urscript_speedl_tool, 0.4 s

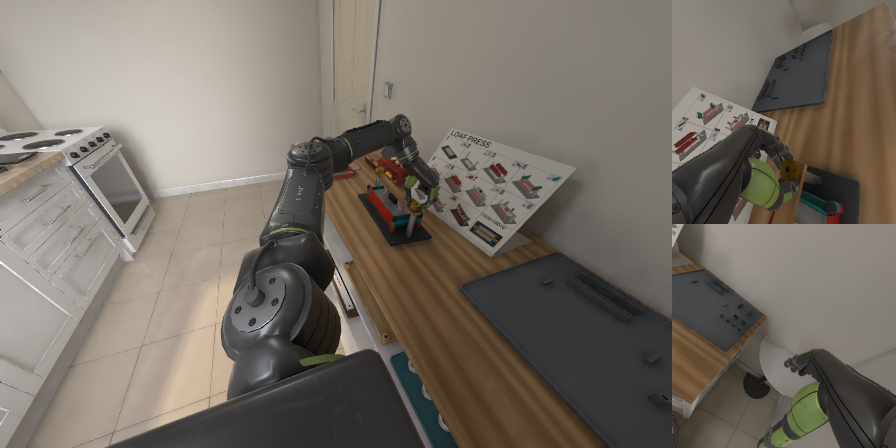R 339 131 -272, 0 100 0, 94 0 33, 96, tips 15 -12 123, 21 106 124, 4 106 125, -12 107 122, -28 104 102. L 244 363 576, -1 100 1, -86 -1 51, 22, tips 17 -27 124, 24 -65 126, 7 -62 125, -10 -43 56, -22 -42 51. Base. Head 71 37. Camera 497, 0 61 80, 100 0 0

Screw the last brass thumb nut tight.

speedl(in_tool([0.000, 0.000, 0.000, 0.00, 0.00, 0.00]), a=5) # right
rq_move(0) # right
set_thumb([0.000, 0.000, 0.000]) # right
set_index([0.000, 0.000, 0.000]) # right
set_middle([0.000, 0.000, 0.000]) # right
set_ring([0.000, 0.000, 0.000]) # right
set_little([0.000, 0.000, 0.000]) # right
speedl(in_tool([0.001, 0.000, 0.000, 0.00, 0.02, 0.10]), a=5) # left
rq_move(236) # left
set_thumb([-0.004, -0.002, -0.002]) # left
set_index([0.000, 0.000, 0.000]) # left
set_middle([-0.002, -0.003, 0.003]) # left
set_ring([0.000, 0.000, 0.000]) # left
set_little([0.000, 0.000, 0.000]) # left
set_base([0.000, 0.000, 0.000])
set_head([0.00, 0.00])
